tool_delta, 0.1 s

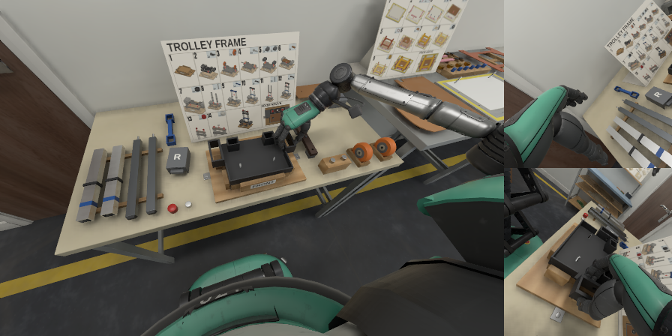R 141 411 371, -4 100 -7, -96 -6 -29, 32, tips 16 24 124, 23 71 125, 6 71 125, -10 43 56, -22 42 51. L -432 180 203, 4 97 25, -14 26 -96, 96, tips 15 12 123, 21 -106 124, 4 -106 125, -13 -107 122, -28 -104 102. Base. Head -17 47. Camera 1242, 4 84 55, 100 -5 0

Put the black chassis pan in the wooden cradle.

R500501501498501500485t503528491i498482495m499483492r500500500l500500500 L500500500 B500500500
